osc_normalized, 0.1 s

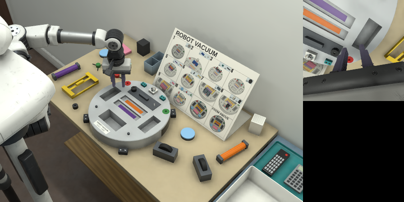R 665 18 910, 0 0 -100, -57 82 0, 29. Base. Camera -98 -742 1906, 55 42 -72, 61 -79 0

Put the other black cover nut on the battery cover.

[-0.093, 0.084, -0.005, 0.000, -0.003, 0.160, 0.34, 0.000, 0.000, 0.000]
